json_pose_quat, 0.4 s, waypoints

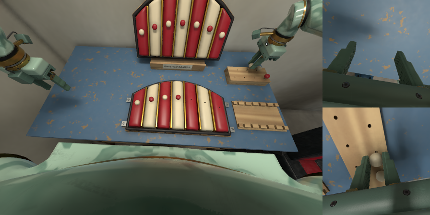R 595 -432 68, 0 0 -100, 100 -1 0, 21. L 376 419 126, 0 0 -100, 0 -100 0, 68. Base. Head 3 66. Camera 156 3 471, 41 2 -91, 5 -100 0
{"right": {"position": [0.595, -0.432, 0.068], "rotation": [0.003, 0.710, 0.705, 0.000], "gripper": 0.021}, "left": {"position": [0.376, 0.419, 0.126], "rotation": [0.000, 1.000, -0.002, 0.002], "gripper": 0.068}, "base": [0.000, 0.000, 0.000], "head": [0.052, 1.150]}

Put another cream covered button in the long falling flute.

{"right": {"position": [0.563, -0.383, 0.118], "rotation": [0.004, 0.710, 0.704, 0.002], "gripper": 0.000}, "left": {"position": [0.376, 0.419, 0.125], "rotation": [-0.001, 1.000, -0.004, -0.001]}}
